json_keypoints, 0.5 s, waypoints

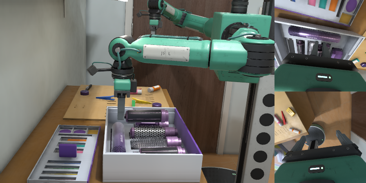R 458 -252 242, 0 0 -100, 0 -100 0, 110. L 486 620 110, 0 1 -100, 19 -98 -1, 15. Base. Camera 338 1508 448, 11 -95 -28, -99 -12 5
{"right": {"points": [457.3, -251.6, 362.2, 457.8, -186.8, 242.2, 457.9, -316.8, 242.3]}, "left": {"points": [486.2, 618.7, 229.8, 489.3, 602.5, 109.7, 482.8, 636.7, 109.9]}, "base": [0.0, 0.0, 0.000]}

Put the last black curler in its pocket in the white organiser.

{"right": {"points": [457.4, -251.7, 362.2, 457.9, -186.6, 242.2, 458.0, -316.6, 242.2]}, "left": {"points": [425.1, 751.0, 210.9, 426.9, 738.4, 90.7, 421.1, 766.8, 91.1]}}
